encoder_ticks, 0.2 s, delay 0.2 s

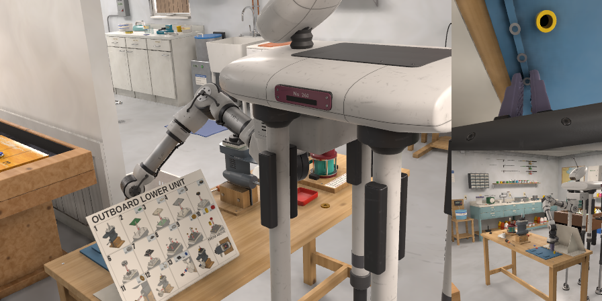R joints 13 111 -133 100 -71 47 -23, 704 191 26, 0 0 -100, 100 7 0, 11. Torso joints 661. Base. Camera -610 892 858, 73 -60 -33, -65 -75 -7
2198,3307,540,3181,1243,2581,1782,11,661,0,0,2048

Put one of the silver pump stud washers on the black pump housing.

2290,3306,634,3215,1211,2659,1754,8,661,0,0,2048
